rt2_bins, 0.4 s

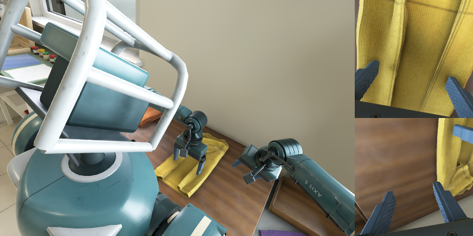R 439 -201 117, 31 35 -88, -14 94 32, 56. L 398 -7 32, 1 0 -100, -1 100 0, 99. Base. Camera -99 -248 614, 70 45 -56, 60 -79 12

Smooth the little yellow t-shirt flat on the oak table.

0 128 128 128 128 128 128 125 128 128 120 128 128 128 25 128 128 128
